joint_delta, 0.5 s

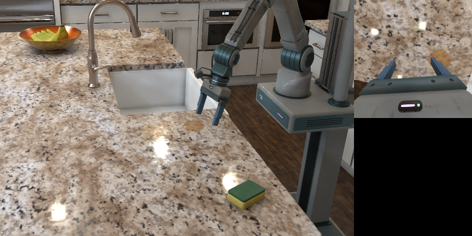R joints -31 28 2 105 -11 31 26, 535 283 342, 27 8 -96, 27 -96 0, 95. Torso joints 559. Camera 989 1643 1012, -22 -88 -43, -97 23 3

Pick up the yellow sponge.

R341563458397450510641500
